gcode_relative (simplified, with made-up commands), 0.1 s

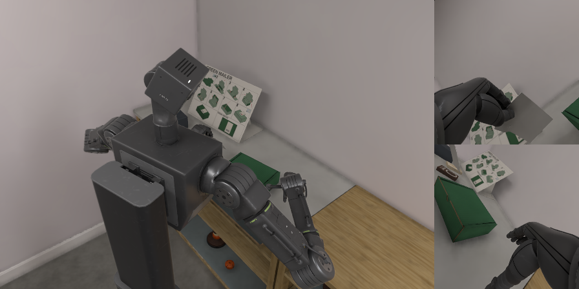R 460 -211 119, 22 9 -97, 91 35 24, 81, tips 12 -11 103, 18 88 105, 3 89 106, -10 90 102, -24 88 86. L 506 189 180, 74 -15 -66, -64 13 -75, 0, tips 12 -35 104, 17 -44 105, 4 -43 105, -10 -38 102, -23 -41 92. Base. Camera -497 -552 1053, 66 46 -59, 57 -82 0

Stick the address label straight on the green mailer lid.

T1 G91 G1 X7.7 Y2.5 Z-0.2 A-0.2 B1.7 C4.0 S80.6
T2 G91 G1 X-2.7 Y-18.0 Z-0.6 A0.0 B-0.3 C0.4 S0.0
